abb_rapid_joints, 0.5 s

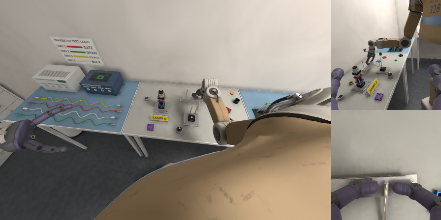R joints 13 11 22 83 9 -76 99, 425 -531 30, 31 -27 -91, -66 -75 0, 18, tips 0 -18 130, 0 17 130. L joints 58 44 -50 74 -79 58 101, 376 159 332, -23 -97 -7, -96 24 -12, 126, tips 0 75 146, 0 -74 147. Torso joints 636. Base. Camera 79 -36 646, 50 -29 -81, -50 -87 0
T_ROB_R: MoveAbsJ [13.0,11.1,22.5,83.4,9.0,-76.2,98.6], vmax, fine, tool0;
T_ROB_R: g_MoveTo 17.6;
T_ROB_R: Set_thumb [0.0,-17.6,129.9];
T_ROB_R: Set_index [0.0,16.6,130.3];
T_ROB_L: MoveAbsJ [57.8,43.9,-49.8,73.5,-79.1,58.0,100.7], vmax, fine, tool0;
T_ROB_L: g_MoveTo 126.1;
T_ROB_L: Set_thumb [0.0,74.6,146.0];
T_ROB_L: Set_index [0.0,-74.1,146.5];
Set_torso [636.4];
Set_base [0.0,0.0,0.0];

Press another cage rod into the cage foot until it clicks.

T_ROB_R: MoveAbsJ [12.8,11.0,22.5,83.6,9.1,-76.2,98.6], vmax, fine, tool0;
T_ROB_R: g_MoveTo 6.8;
T_ROB_R: Set_thumb [0.0,-11.6,129.9];
T_ROB_R: Set_index [0.0,11.6,130.3];
